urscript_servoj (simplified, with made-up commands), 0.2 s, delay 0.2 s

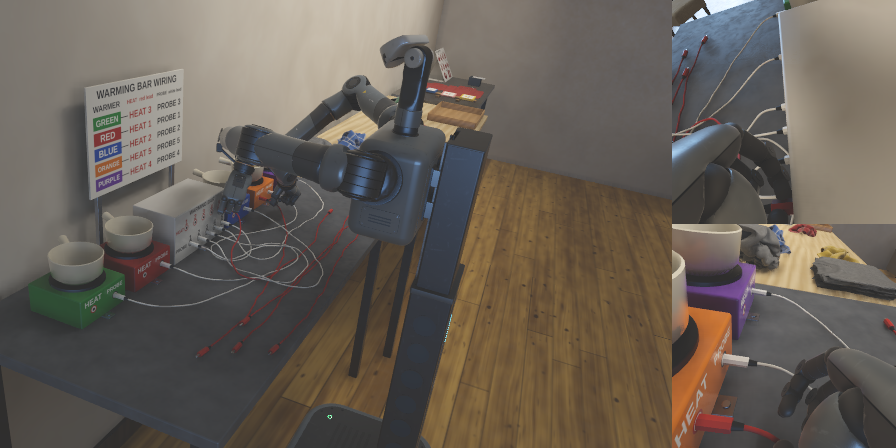R joints 90 66 -119 100 -116 74 -2, 514 -348 32, 42 -5 -91, -29 -95 -8, 9, tips 16 29 108, 25 64 109, 6 44 72, -13 40 65. L joints 92 11 -93 51 -92 92 -6, 570 -67 91, 31 -19 -93, 32 -90 29, 0, tips 13 -36 107, 25 -55 110, 6 -45 63, -14 -43 56. Torso joints 699. Base. Camera -208 1378 827, 25 -88 -41, -93 -33 13
right: servoj([1.5733, 1.1571, -2.0838, 1.7506, -2.0309, 1.2889, -0.0302])
right: rq_move(232)
right: set_thumb([0.016, 0.029, 0.108])
right: set_index([0.025, 0.064, 0.109])
right: set_middle([0.006, 0.044, 0.072])
right: set_ring([-0.013, 0.040, 0.065])
left: servoj([1.6024, 0.1848, -1.6296, 0.8895, -1.6084, 1.6013, -0.1103])
left: rq_move(255)
left: set_thumb([0.013, -0.036, 0.107])
left: set_index([0.025, -0.055, 0.110])
left: set_middle([0.006, -0.045, 0.063])
left: set_ring([-0.014, -0.043, 0.056])
set_torso([0.699])
set_base([0.000, 0.000, 0.0000])

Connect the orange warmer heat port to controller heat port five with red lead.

right: servoj([1.5712, 1.1684, -2.0882, 1.7700, -2.0436, 1.2824, -0.0200])
right: rq_move(231)
right: set_thumb([0.016, 0.028, 0.108])
right: set_middle([0.006, 0.044, 0.074])
right: set_ring([-0.013, 0.040, 0.066])
left: servoj([1.6012, 0.1686, -1.6302, 0.8473, -1.6125, 1.5973, -0.1388])
left: set_thumb([0.021, -0.058, 0.094])
left: set_index([0.023, -0.032, 0.092])
set_base([0.000, 0.000, -0.0002])
